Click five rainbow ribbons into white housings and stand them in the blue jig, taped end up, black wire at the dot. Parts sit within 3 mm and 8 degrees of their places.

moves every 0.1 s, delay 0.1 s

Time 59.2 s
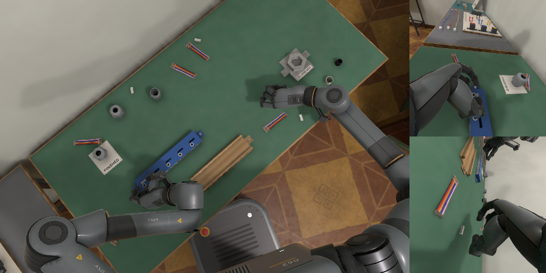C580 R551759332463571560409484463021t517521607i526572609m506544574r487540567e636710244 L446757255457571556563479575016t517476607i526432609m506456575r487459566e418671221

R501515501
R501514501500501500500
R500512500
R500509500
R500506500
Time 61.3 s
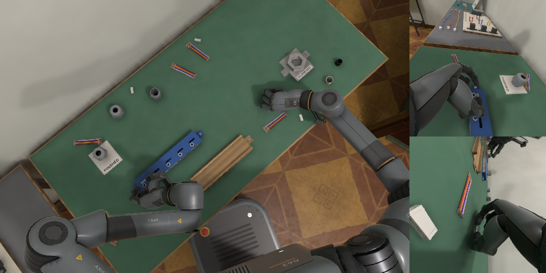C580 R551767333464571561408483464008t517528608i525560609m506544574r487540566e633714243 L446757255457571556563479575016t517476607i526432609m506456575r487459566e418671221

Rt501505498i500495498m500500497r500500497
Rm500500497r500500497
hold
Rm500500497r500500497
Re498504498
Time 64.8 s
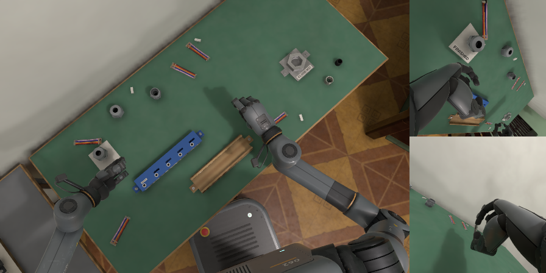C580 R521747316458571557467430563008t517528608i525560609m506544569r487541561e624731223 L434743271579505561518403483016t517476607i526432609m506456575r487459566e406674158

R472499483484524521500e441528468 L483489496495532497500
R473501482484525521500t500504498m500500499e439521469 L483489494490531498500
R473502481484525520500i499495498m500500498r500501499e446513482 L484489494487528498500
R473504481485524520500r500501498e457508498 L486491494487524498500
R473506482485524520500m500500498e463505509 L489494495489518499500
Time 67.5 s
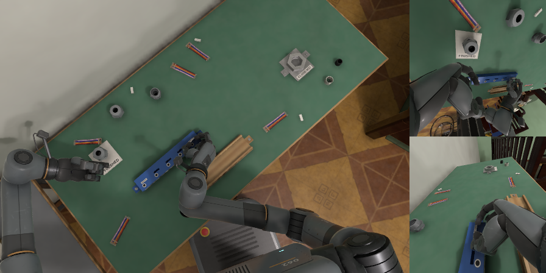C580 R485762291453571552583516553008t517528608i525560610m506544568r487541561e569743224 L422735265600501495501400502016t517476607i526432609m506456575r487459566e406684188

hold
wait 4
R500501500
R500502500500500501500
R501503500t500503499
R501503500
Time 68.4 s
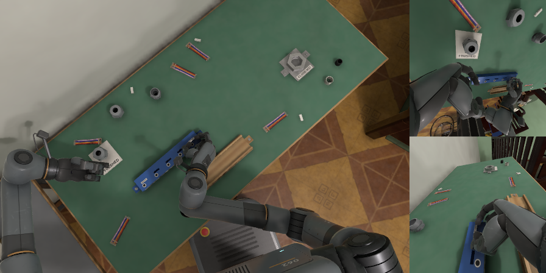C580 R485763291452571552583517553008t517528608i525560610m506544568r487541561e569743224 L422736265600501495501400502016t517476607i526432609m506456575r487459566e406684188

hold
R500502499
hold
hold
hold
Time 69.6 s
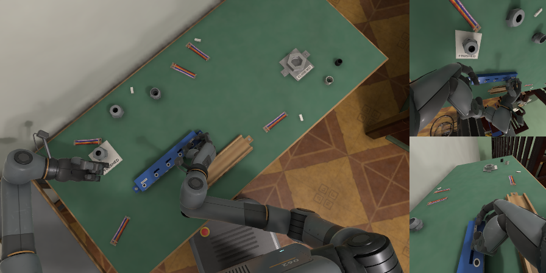C580 R485764290452571552583517553008t517528608i525560610m506544568r487541561e569743224 L422736265600501495501400502016t517476607i526432609m506456575r487459566e406684188

Rt500498500i500502500
Rt499497500i500503500
Rt500494500i501508500m500500503r500500502
Rt500497499m500500505r500499504
Rt501499499m500500505r500499505
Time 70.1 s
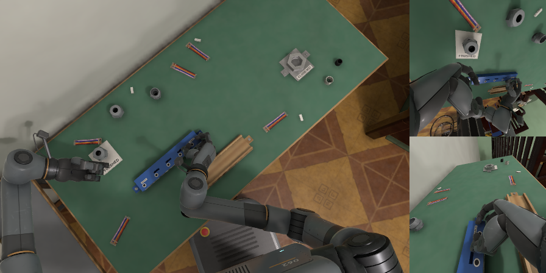C580 R485764290452571552583517553013t517524608i525564610m506544569r487541561e569743224 L422736265600501495501400502016t517476607i526432609m506456575r487459566e406684188

Ri500502499
Rm500500502
Rt500501500
hold
Rr500500501
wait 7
R501498500t500497500i500503500
R501495500
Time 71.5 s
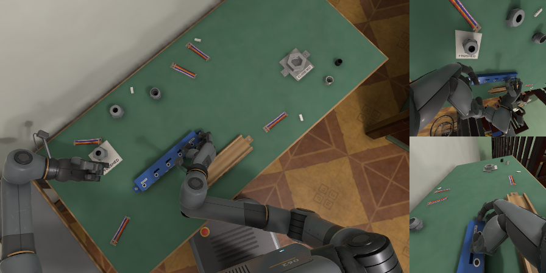C580 R485764290452571552583517553016t517524608i526569609m506544575r487540567e569743224 L422736265600501495501400502016t517476607i526432609m506456575r487459566e406684188

R502489501501498499500
R503482502502496498500
R509476504504491495500
R514473506506485492500e525500515
R520473508509479489500e540498521
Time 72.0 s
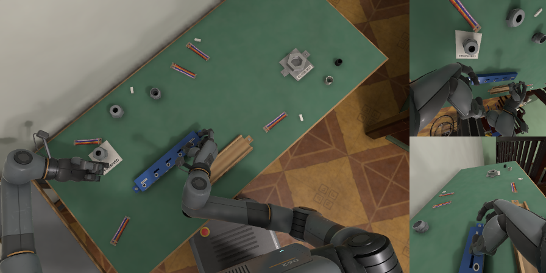C580 R487756291451571551579512559020t517521608i526572609m506544575r487540567e572744226 L422736265600501495501400502016t517476607i526432609m506456575r487459566e406684188

R525474510511474487500e552494524
R528477511513472486500
R528480512514471486500
R528483511514470487500
R529485510514470488500e571460518
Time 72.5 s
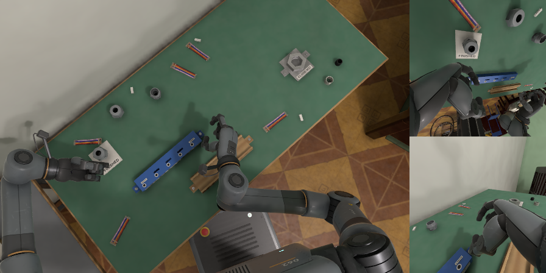C580 R500743296446573542542481588020t517521608i526572609m506544575r487540567e600739238 L422736265600501495501400502016t517476607i526432609m506456575r487459566e406684188

R530487510514470489500e570449515
R530489510515470490500e565441509
R530491509515470491500
R529492509516470491500
R528493508516469492500
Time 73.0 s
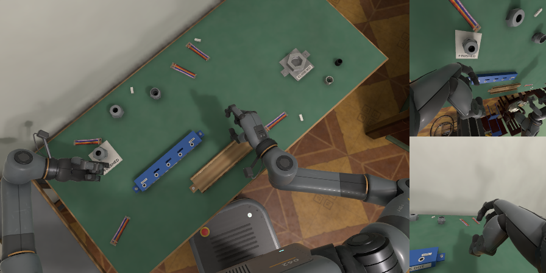C580 R516736301441575530484452586020t517521608i526572609m506544575r487540567e635711244 L422736265600501495501400502016t517476607i526432609m506456575r487459566e406684188

R528496508515469493500
R529500508515470493500
R531503508515471493500
R532503508516471495500
R531503508516470497500
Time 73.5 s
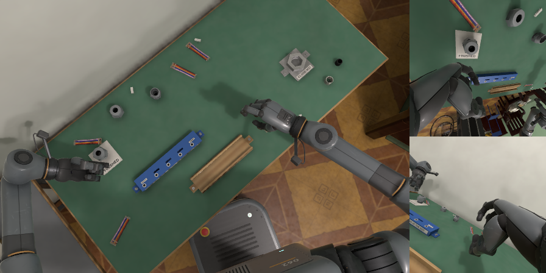C580 R531734305438576519437437545020t517521608i526572609m506544575r487540567e643709230 L422735265600501495501400502016t517476607i526432609m506456575r487459566e406684188

R531504508517469497500
R530505508517469498500
R530506508517470499500
R529508507517470499500
R529510506517470500500
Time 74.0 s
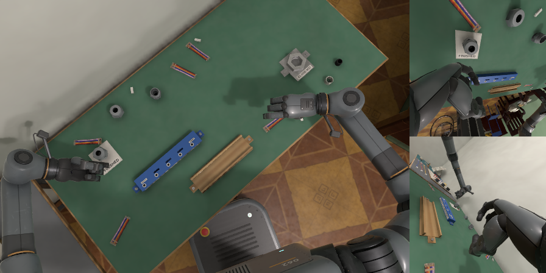C580 R547736308434575507425436482020t517521608i526572609m506544575r487540567e637713237 L422736265600501495501400502016t517476607i526432609m506456575r487459566e406684188

R529512506517470501500
R528514506518470501500
R527515505518470502500
R527518504518470503500
R527521504518470503500
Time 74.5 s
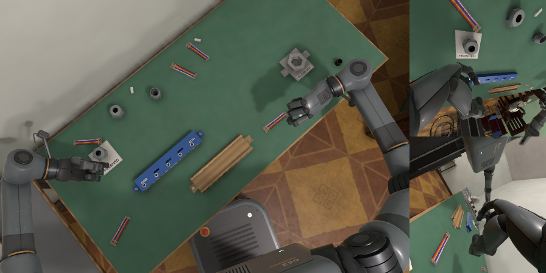C580 R563742310432573495453451427020t517521608i526572609m506544575r487540567e631709253 L422736265600501495501400502016t517476607i526432609m506456575r487459566e406684188

R525525504518471503500e487484526
R523527503517473504500e491479523
R520526503514478504500e492483518
R515523502510484503500e493490512
R508517501506491501500e495495507
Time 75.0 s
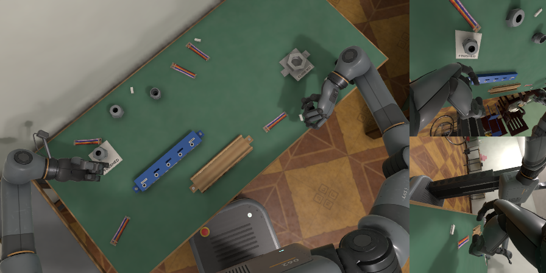C580 R576755311431570483500477403020t517521608i526572609m506544575r487540567e624702265 L422736265600501495501400502016t517476607i526432609m506456575r487459566e406684188

R504511500504496500500e498498503
R501506500e499499501
hold
hold
hold
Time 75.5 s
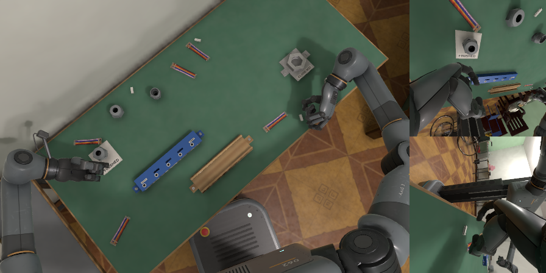C580 R578760311431570482509483402020t517521608i526572609m506544575r487540567e623700267 L422736265600501495501400502016t517476607i526432609m506456575r487459566e406684188

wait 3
R500502501
R500506501
R500510501
R500513501
R500512501
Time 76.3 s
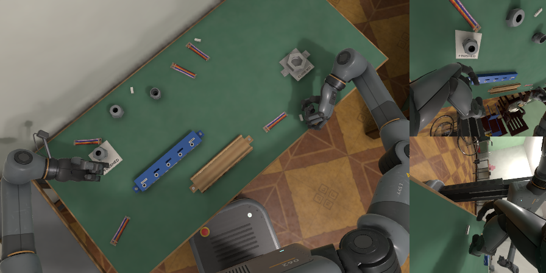C580 R578763312431570482509483402020t517521608i526572609m506544575r487540567e621701267 L422736265600501495501400502016t517476607i526432609m506456575r487459566e406684188

R500510501
R500506501
R500504500
hold
hold
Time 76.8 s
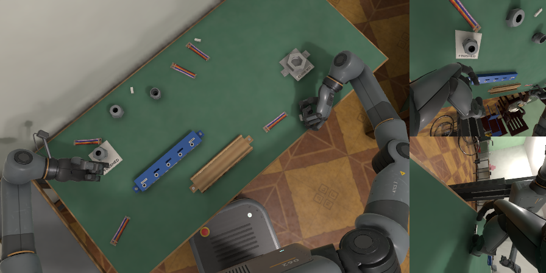C580 R578768312431570482509483402020t517521607i526572609m506544575r487540567e619703268 L422736265600501495501400502016t517476607i526432609m506456575r487459566e406684188

hold
Rt501505500i500495500
hold
hold
Ri499495500
Rt500502500
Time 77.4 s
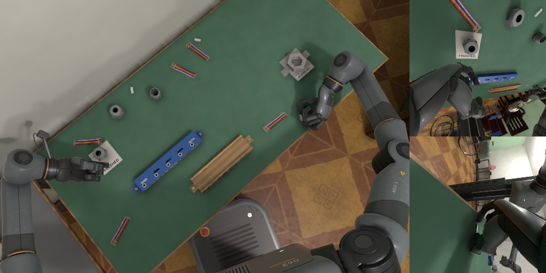C580 R578768312432571482509484402014t517525607i526567609m506544575r487540567e619703268 L422736265600501495501400502016t517476607i526432609m506456575r487459566e406684188

Ri499495500
Rt500503500i499495500
Rt500503500
Rt500504500i499495500
Rt500499500i500499500
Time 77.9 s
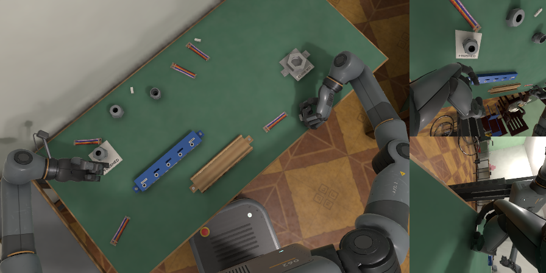C580 R578768312432571482509483402008t517528608i525561609m506544575r487540567e619703268 L422735265600501495501400502016t517476607i526432609m506456575r487459566e406684188

Rt501502499i500497499m500500499r500500498
Rt501503498i500496498m500500497r500500497
Rt501504498
Ri500495498m500500497r500500497
Rm500500497r500500497
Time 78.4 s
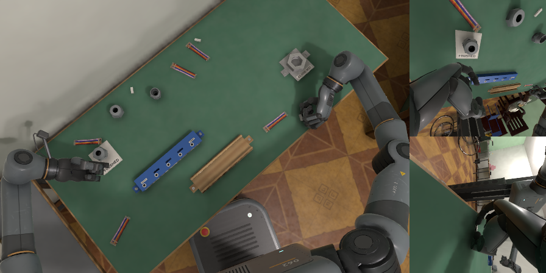C580 R579768312432571482509483402008t517528608i525561609m506544572r487540564e619703268 L422736265600501495501400502016t517476607i526432609m506456575r487459566e406684188

Rm500500497r500500497
Rm500500497r500500497
hold
R500499500m500500497r500501498
R499496500
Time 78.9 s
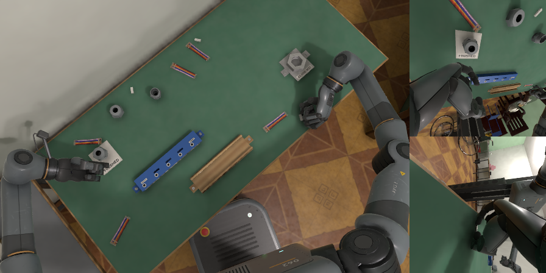C580 R579768312432571482509483402008t517528608i525561609m506544568r487540560e619703268 L422736265600501495501400502016t517476607i526432609m506456575r487459566e406684188

R499491500i500496498r500501499
R496484500503499500500t501502499r500501500
R489476499507497500500m500500501r500501501
R479469496512493501500t500502499m500500502
R469465495518489501500r500500502
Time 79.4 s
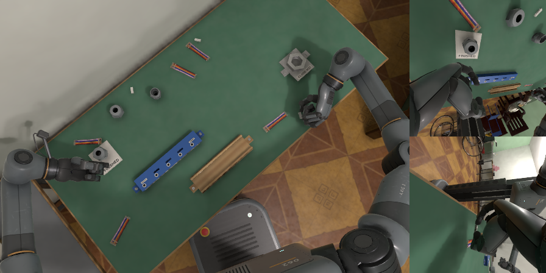C580 R575759312432572485512491401007t518528608i525561610m506544566r487542559e623700267 L422735265600501495501400502016t517476607i526432609m506456575r487459566e406684188

R460465494524486501500
R452467492528483500500m500500501
R448472490529482499500
R446476490530481498500t501503499i500495498m500500499r500500499
R446482489530481496500r500500498
